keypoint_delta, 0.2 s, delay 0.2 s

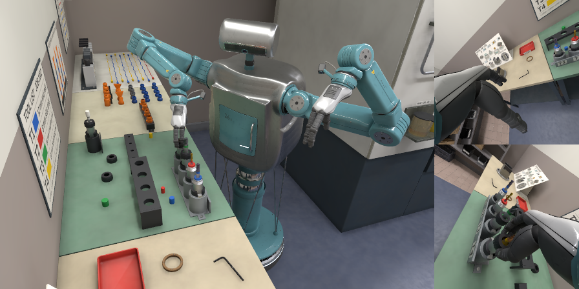R -112 614 1016, 1 100 0, -8 0 -100, 34, tips 14 22 124, 24 71 125, 7 71 125. L 296 423 767, 0 100 0, 65 0 76, 96, tips 15 12 123, 21 -106 124, 4 -106 125. Base. Camera 1604, 2 52 85, 100 -4 0

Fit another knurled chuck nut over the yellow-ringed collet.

R501501500525500468471500529t504518496i498489497m500491497 L500500500 B500500500
